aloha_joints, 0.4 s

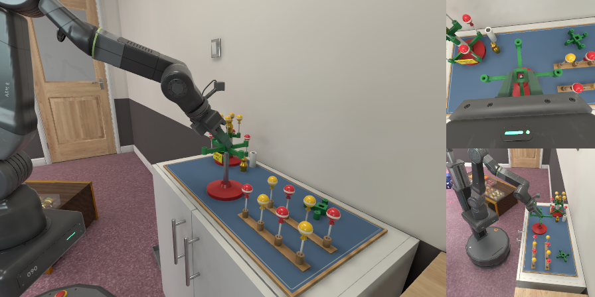R joints -23 25 85 19 33 -28, 614 205 177, 50 39 -77, 62 -78 0, 27. Torso joints 351. Base. Camera 679 -455 378, -10 94 -32, 99 11 2
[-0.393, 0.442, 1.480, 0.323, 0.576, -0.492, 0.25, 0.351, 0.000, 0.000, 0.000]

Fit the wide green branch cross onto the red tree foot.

[-0.391, 0.482, 1.517, 0.365, 0.498, -0.545, 0.19, 0.351, 0.000, 0.000, 0.000]
